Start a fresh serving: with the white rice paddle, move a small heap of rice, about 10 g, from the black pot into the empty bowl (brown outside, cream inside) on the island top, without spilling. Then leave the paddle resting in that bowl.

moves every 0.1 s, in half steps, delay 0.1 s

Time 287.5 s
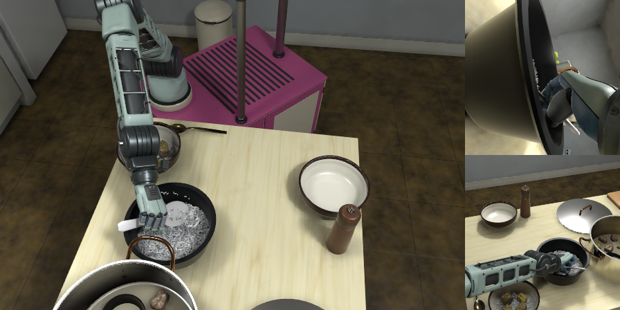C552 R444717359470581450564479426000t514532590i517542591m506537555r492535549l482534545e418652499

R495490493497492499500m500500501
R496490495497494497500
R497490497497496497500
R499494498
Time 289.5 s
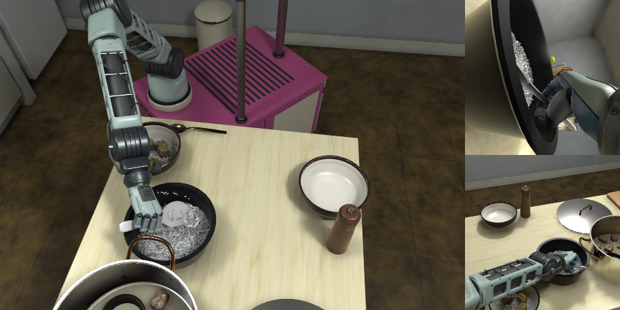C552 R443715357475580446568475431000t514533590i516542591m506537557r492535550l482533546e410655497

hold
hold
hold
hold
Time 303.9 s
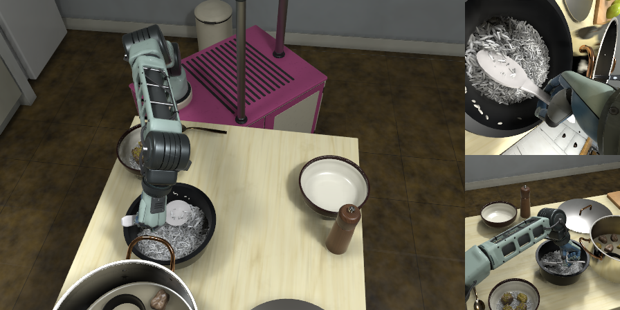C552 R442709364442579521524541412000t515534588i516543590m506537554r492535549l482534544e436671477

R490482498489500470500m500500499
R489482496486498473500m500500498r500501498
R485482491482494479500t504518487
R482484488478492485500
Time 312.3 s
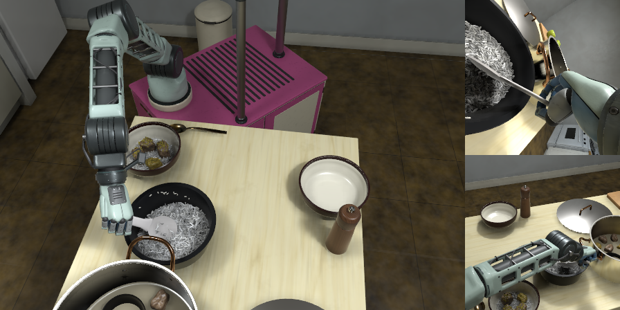C552 R430702352471592474547490412000t514534590i517543592m506537557r492535551l482534546e415659490

hold
hold
hold
hold
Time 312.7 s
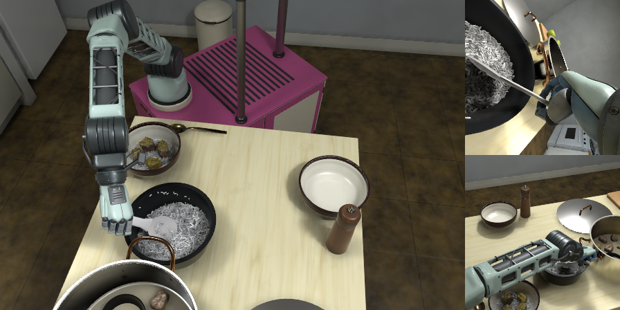C552 R430702352471592474547490412000t514534590i517543592m506537557r492535551l482534546e415659490

hold
hold
hold
hold
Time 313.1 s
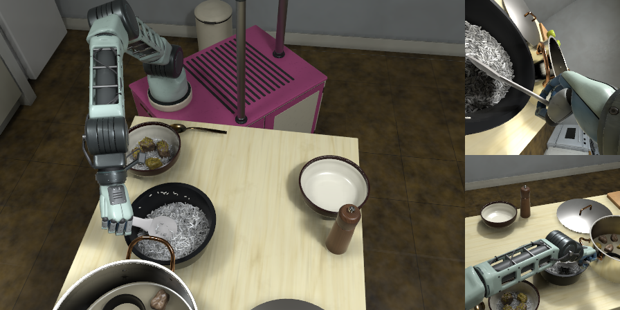C552 R430702352471592474547490412000t514534590i517543592m506537557r492535551l482534546e415659490

hold
hold
hold
hold
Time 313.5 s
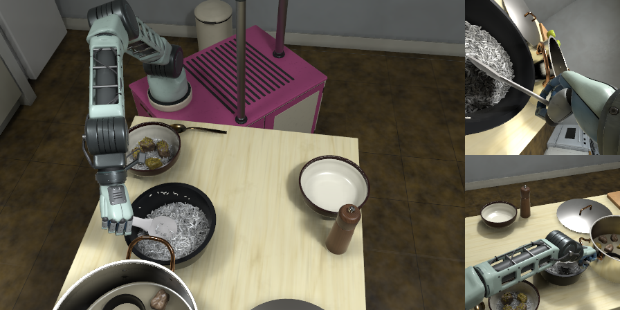C552 R430702352471592474547490412000t514534590i517543592m506537557r492535551l482534546e415659490

hold
hold
hold
hold
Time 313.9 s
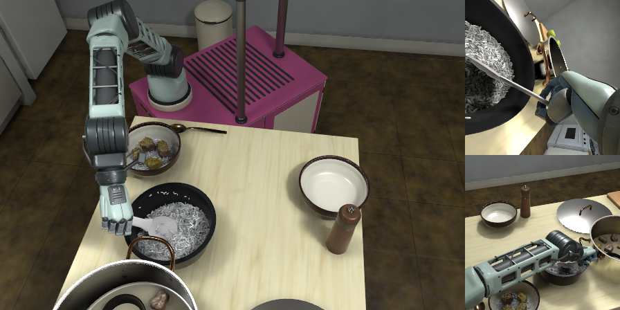C552 R430702352471592474547490412000t514534590i517543592m506537557r492535551l482534546e415659490

hold
hold
hold
hold
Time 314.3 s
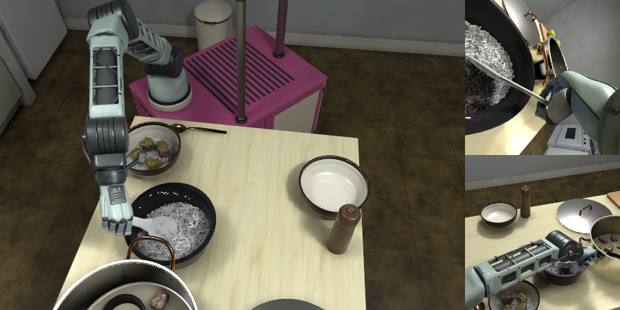C552 R430702352471592474547490412000t514534590i517543592m506537557r492535551l482534546e415659490

hold
hold
hold
hold
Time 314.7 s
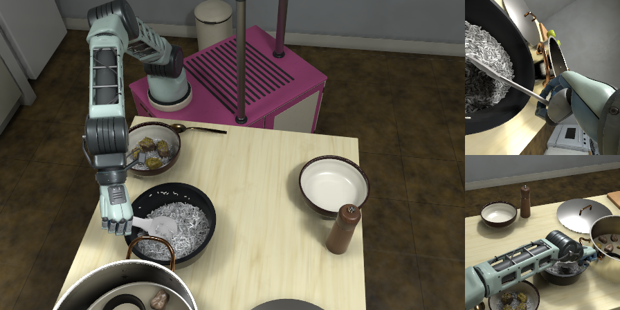C552 R430702352471592474547490412000t514534590i517543592m506537557r492535551l482534546e415659490

hold
hold
hold
hold
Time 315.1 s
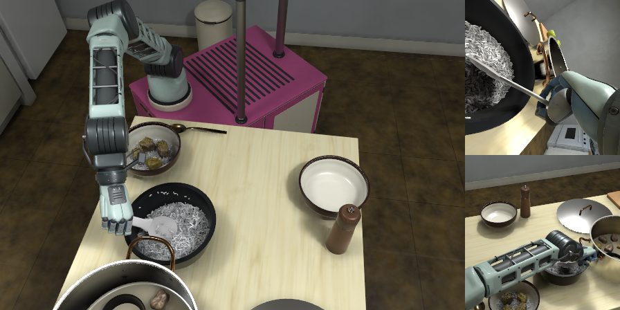C552 R430702352471592474547490412000t514534590i517543592m506537557r492535551l482534546e415659490

hold
hold
hold
hold
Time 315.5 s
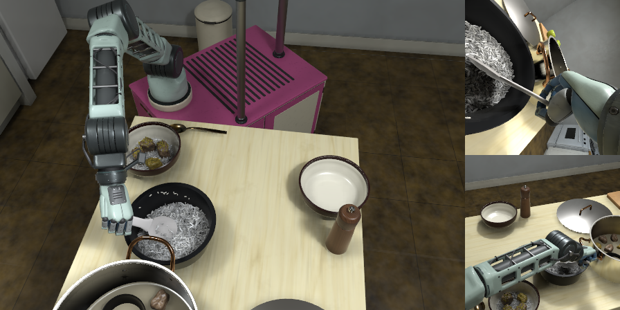C552 R430702352471592474547490412000t514534590i517543592m506537557r492535551l482534546e415659490

hold
hold
hold
hold
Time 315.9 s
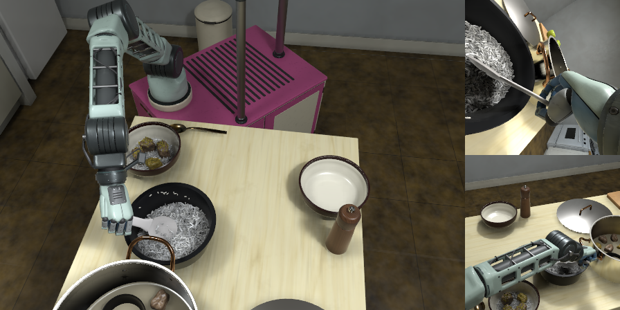C552 R430702352471592474547490412000t514534590i517543592m506537557r492535551l482534546e415659490

hold
hold
hold
hold
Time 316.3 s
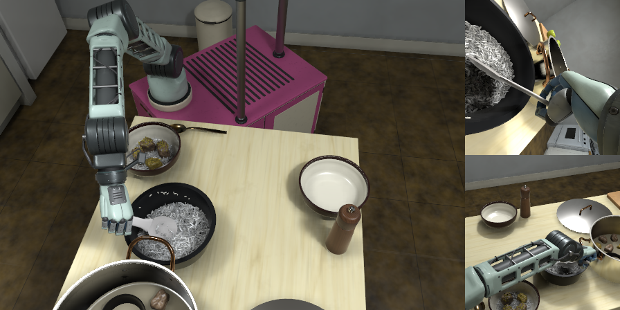C552 R430702352471592474547490412000t514534590i517543592m506537557r492535551l482534546e415659490

hold
hold
hold
hold
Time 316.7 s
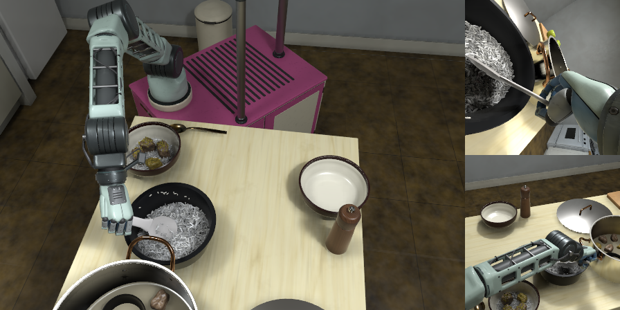C552 R430702352471592474547490412000t514534590i517543592m506537557r492535551l482534546e415659490

hold
hold
hold
hold
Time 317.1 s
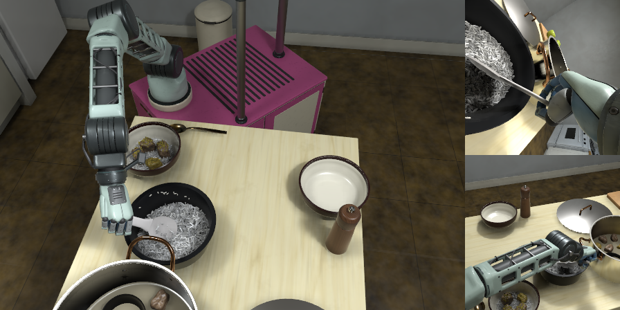C552 R430702352471592474547490412000t514534590i517543592m506537557r492535551l482534546e415659490

hold
hold
hold
R503496503493494499500
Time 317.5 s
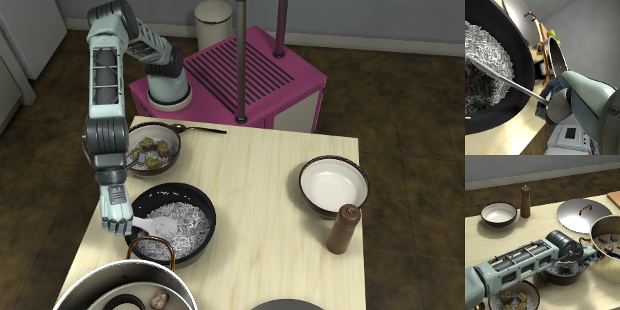C552 R430702352471592474547490412000t514534590i517543592m506537557r492535551l482534546e415659490

R505496502486486497500
R505496502481480495500
R505496502481478495500
R505496502479476496500
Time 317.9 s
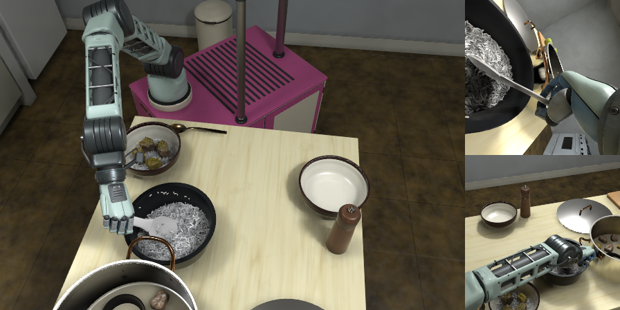C552 R431702352476590463554481418000t514534590i517543592m506537557r492535551l482534546e410658493

R507496501479476496500
R507498501481480495500
R510504502481484497500
R512506503483490501500
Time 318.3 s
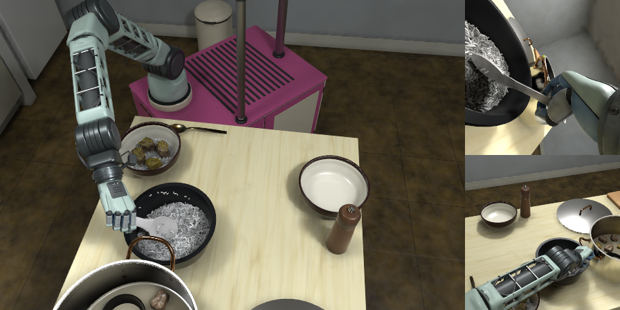C552 R433702351486583447566468432000t514534590i517543592m506537557r492535551l482534546e398660494

R518510505486494502500
R519510505489496500500
R519508505491500500500
R521506504492504501500
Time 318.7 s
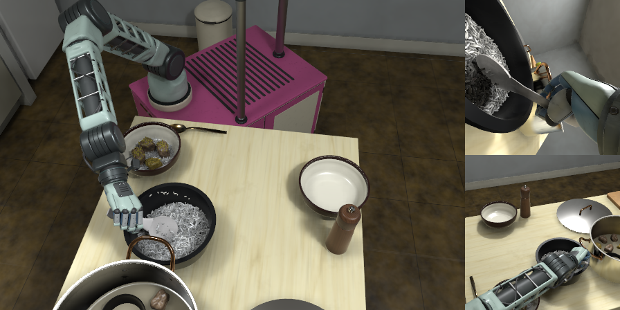C552 R436704351488577437570462440000t514534590i517543592m506537557r492535551l482534546e394661495

R522504506494504501500
R517506504495504498500
R512510503498504495500
R508514503500504491500
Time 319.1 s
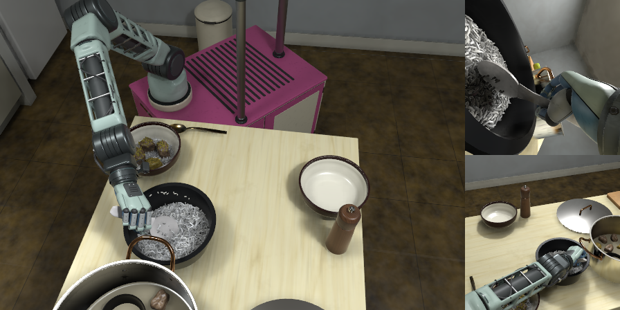C552 R440706352487574434568458440000t514534590i517543592m506537557r492535551l482534546e399658496

R505516502502504490500
R504518500503502488500
R504516500503502488500
R502514499504502489500
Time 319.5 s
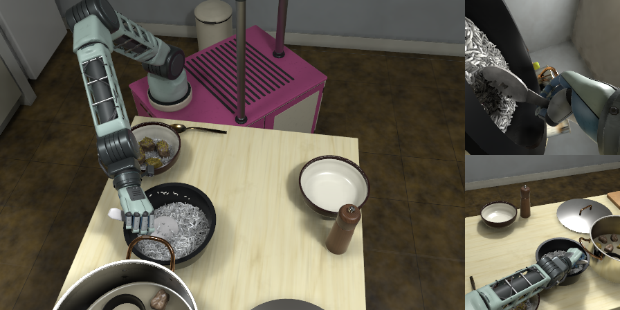C552 R442710352491575435563454438000t514534590i517543592m506537557r492535551l482534546e399659494

R504510500502500490500
hold
hold
hold
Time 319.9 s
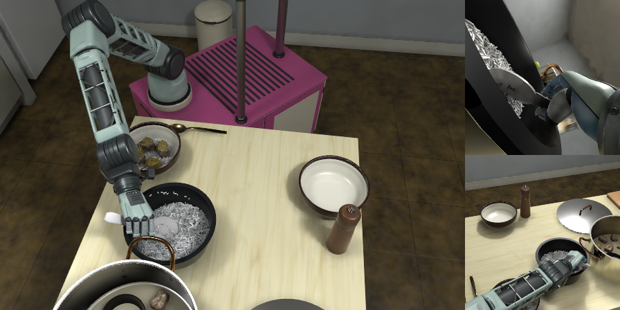C552 R442713351496577437560451436000t514534590i517543592m506537557r492535551l482534546e396661493

hold
hold
hold
hold
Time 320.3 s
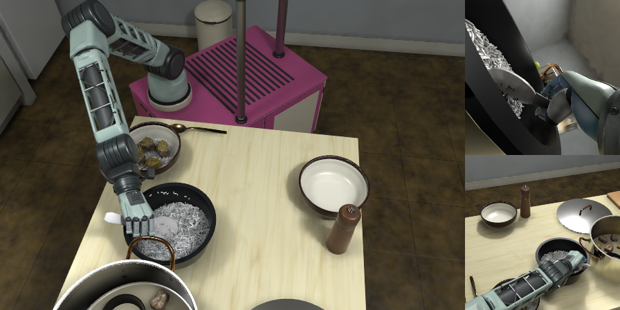C552 R442713351496577436560451437000t514534590i517543592m506537557r492535551l482534546e396661493

hold
hold
hold
hold
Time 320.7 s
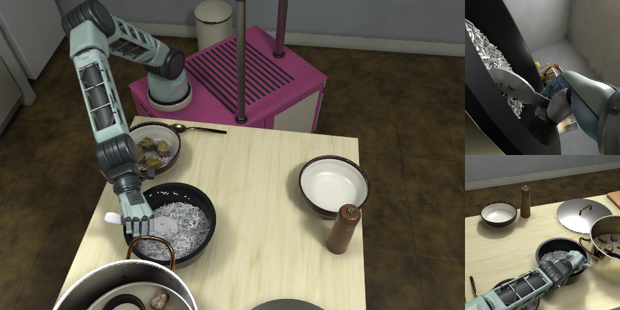C552 R442713351496577436560451437000t514534590i517543592m506537557r492535551l482534546e396661493

Rt501502499
hold
hold
Rt500502499
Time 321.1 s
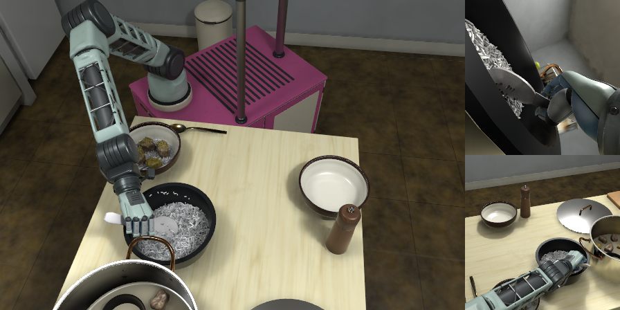C552 R442713351496577436560451437000t515534590i517543592m506537557r492535551l482534546e396661493

hold
hold
hold
hold
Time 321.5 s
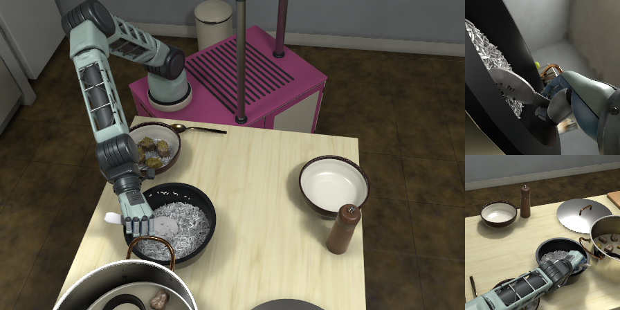C552 R442713351496577436560451437000t514534590i517543592m506537557r492535551l482534546e396661493

hold
hold
hold
hold
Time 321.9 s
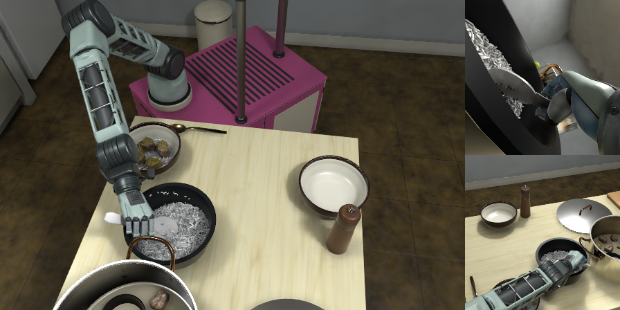C552 R442713351496577436560451437000t514534590i517543592m506537557r492535551l482534546e396661493

hold
hold
hold
hold
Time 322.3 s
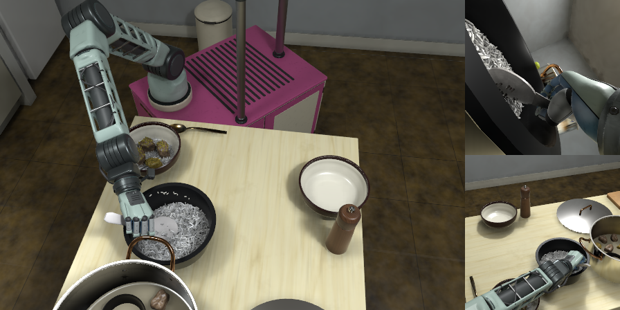C552 R442713351496577436560451437000t514534590i517543592m506537557r492535551l482534546e396661493

hold
hold
hold
hold
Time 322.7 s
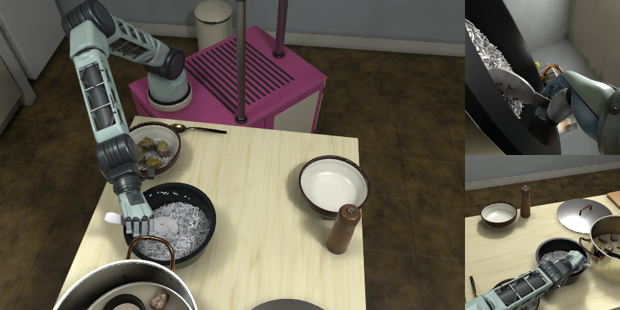C552 R442713351496577436560451437000t514534590i517543592m506537557r492535551l482534546e396661493

hold
hold
hold
hold
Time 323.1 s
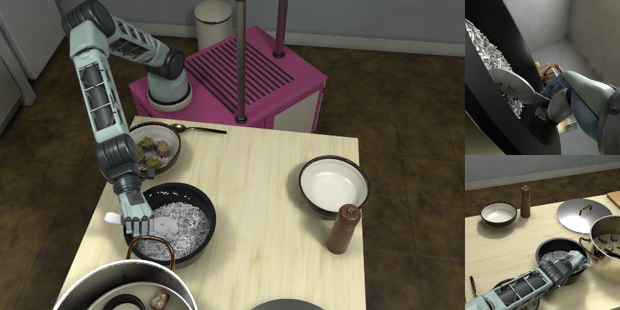C552 R442713351496577436560451437000t514534590i517543592m506537557r492535551l482534546e396661493

hold
hold
hold
hold
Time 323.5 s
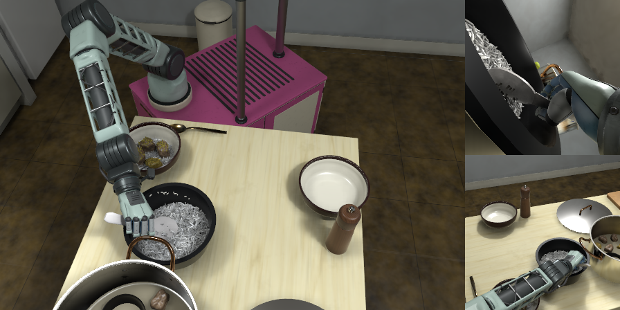C552 R442713351496577436560451437000t514534590i517543592m506537557r492535551l482534546e396661493

hold
hold
hold
hold
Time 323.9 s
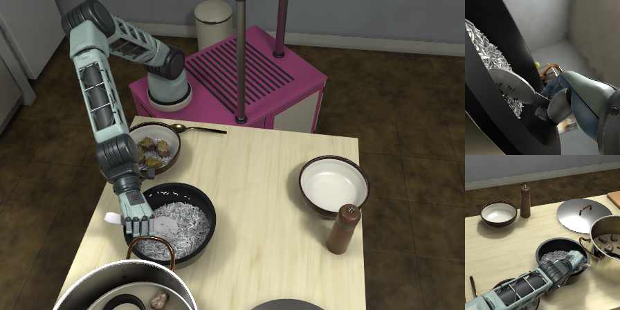C552 R442713351496577436560451437000t514534590i517543592m506537557r492535551l482534546e396661493

hold
hold
hold
hold
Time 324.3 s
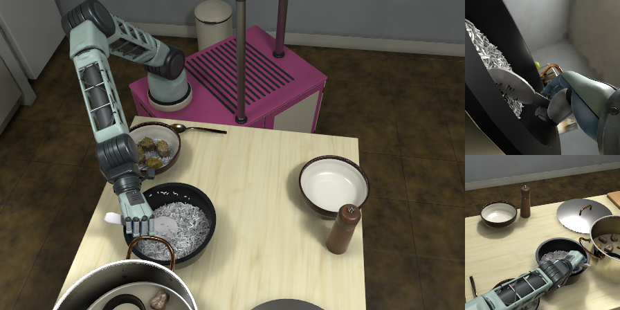C552 R442713351496577436560451437000t514534590i517543592m506537557r492535551l482534546e396661493

hold
hold
hold
hold
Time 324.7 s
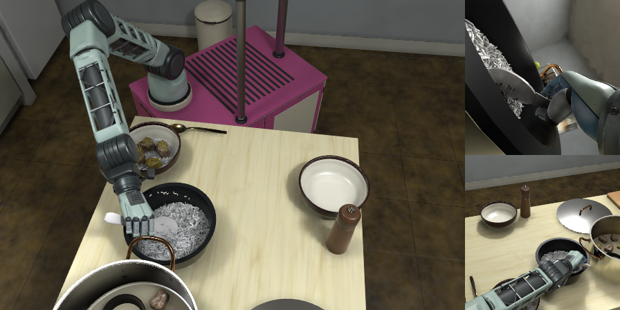C552 R442713351496577436560451437000t514534590i517543592m506537557r492535551l482534546e396661493

hold
hold
hold
hold
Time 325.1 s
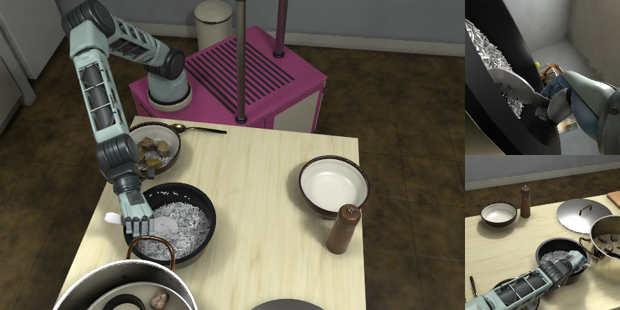C552 R442713351496577436560451437000t514534590i517543592m506537557r492535551l482534546e396661493

hold
hold
hold
hold
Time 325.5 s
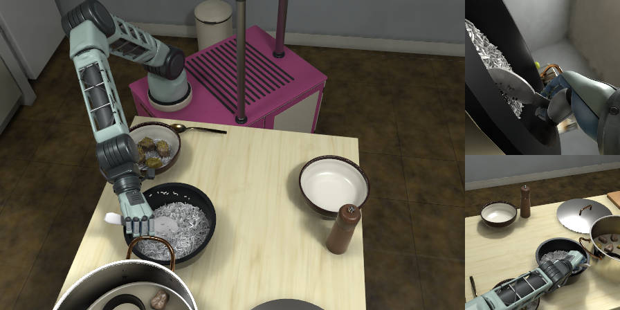C552 R442713351496577436560451437000t514534590i517543592m506537557r492535551l482534546e396661493

hold
hold
hold
hold
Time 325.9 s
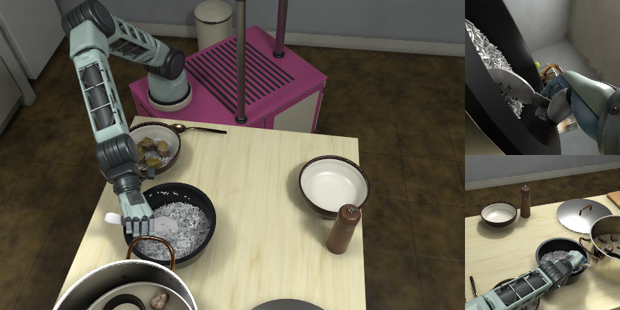C552 R442713351496577436560451437000t514534590i517543592m506537557r492535551l482534546e396661493

hold
hold
hold
hold
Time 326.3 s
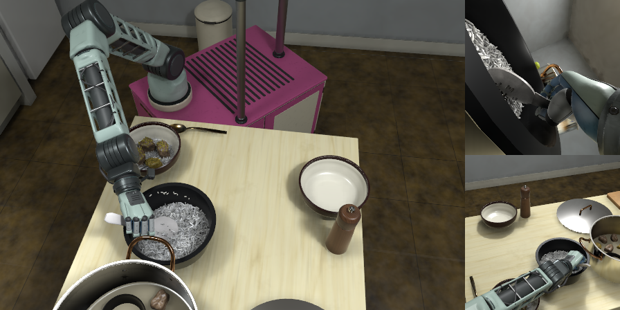C552 R442713351496577436560451437000t514534590i517543592m506537557r492535551l482534546e396661493

hold
hold
hold
hold
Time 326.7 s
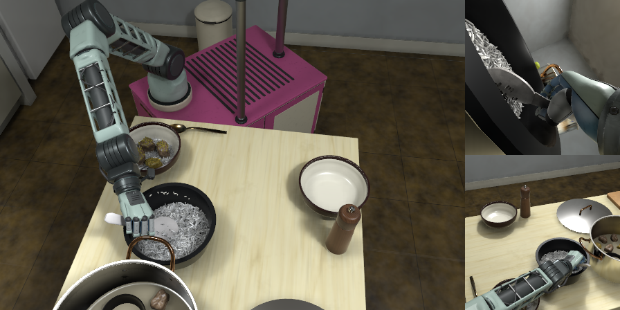C552 R442713351496577436560451437000t514534590i517543592m506537557r492535551l482534546e396661493

hold
hold
hold
hold
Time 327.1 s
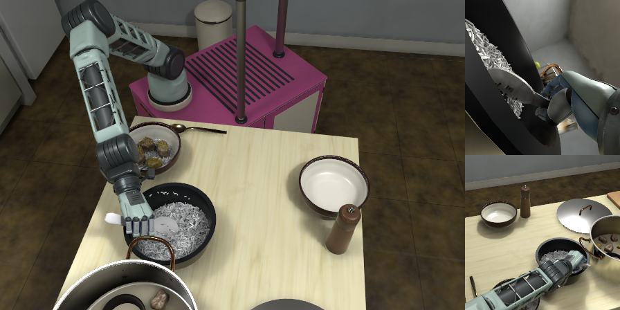C552 R442713351496577436560451437000t514534590i517543592m506537557r492535551l482534546e396661493

R499492503499502503500
R497484503499502507500
R497478503498502510500i500497499
R495476502499502512500
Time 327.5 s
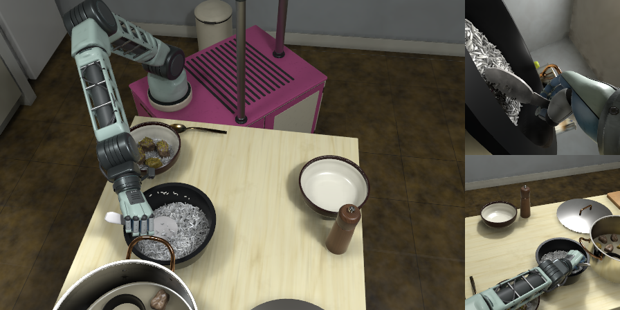C552 R442711351493577436560452436000t514534590i517543592m506537557r492535551l482534546e398660494

R492474501498502510500
R488476503499502507500i500498498
R486476502500502504500
R481478502500504500500
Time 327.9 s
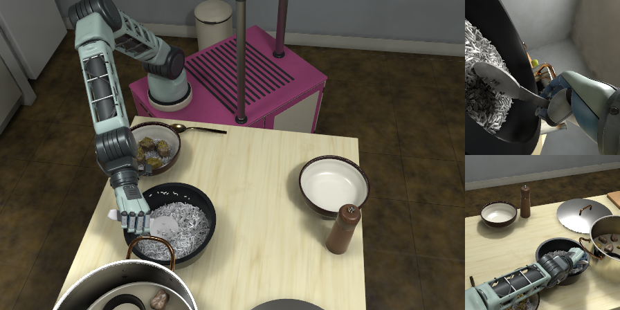C552 R439707351487575435563456436000t514534590i517543592m506537557r492535551l482534546e402657496

R477486501501504493500i500498499
R475490502501504488500
R472496501501504487500
R474496500500502485500
